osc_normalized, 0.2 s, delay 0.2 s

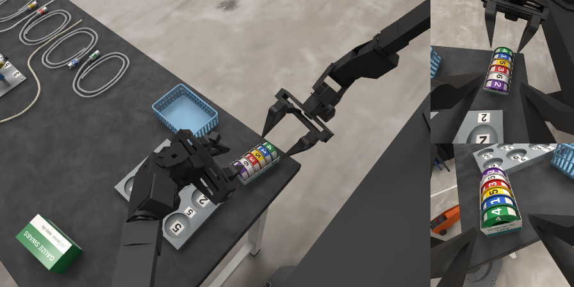R 369 -146 837, 17 78 -61, 98 -21 1, 66. L 392 -22 913, -14 -69 -71, -98 21 -1, 45. Camera 182 192 1512, 38 -32 -87, -73 -68 -7

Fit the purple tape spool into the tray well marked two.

[0.005, 0.037, -0.034, 0.000, 0.000, 0.000, -1.00, 0.003, -0.024, -0.071, -0.004, -0.007, 0.007, -0.36]
